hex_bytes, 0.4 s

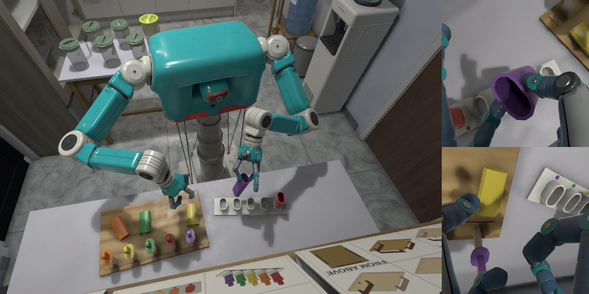R -124 784 338, 36 93 -3, 89 -35 -31, 56, tips 0 -50 123, 19 0 91, 0 20 123, -19 0 91. L 83 736 379, -19 76 -62, -90 -39 -20, 21, tips 0 17 123, 76 0 121, 0 -18 123, -76 0 121. Base. Camera 1732, 0 82 57, 100 0 0

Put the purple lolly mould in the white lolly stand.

6DA4797B593565950D8E18008008008008008008008008008008008007879638CA95E729A08F30800800800800800800800800800800800800800800800
